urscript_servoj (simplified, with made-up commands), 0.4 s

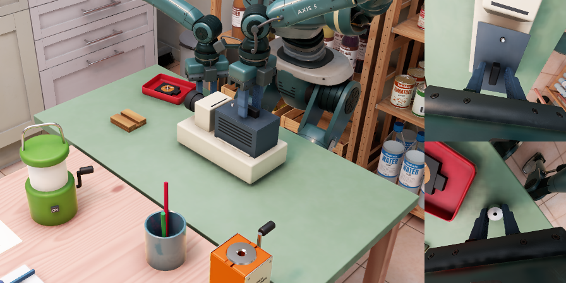R joints 95 24 -116 128 -101 68 -134, 287 -66 16, 0 0 -100, -86 51 0, 26. L joints -48 142 45 113 116 -65 145, 418 192 154, 1 0 -100, -100 2 -1, 36. Torso joints 346. Base. Camera 1338 913 854, -61 -55 -56, -68 73 3
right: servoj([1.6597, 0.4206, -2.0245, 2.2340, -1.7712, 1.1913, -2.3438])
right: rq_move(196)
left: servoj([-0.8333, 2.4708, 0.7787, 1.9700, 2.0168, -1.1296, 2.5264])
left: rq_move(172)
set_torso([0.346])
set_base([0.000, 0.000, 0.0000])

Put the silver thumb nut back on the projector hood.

right: servoj([1.7920, 0.4610, -1.8978, 2.2854, -1.5668, 1.2686, -2.3858])
right: rq_move(219)
left: servoj([-0.7307, 2.4162, 0.8000, 1.9389, 2.0958, -1.2524, 2.4450])
set_base([0.000, 0.000, 0.0001])
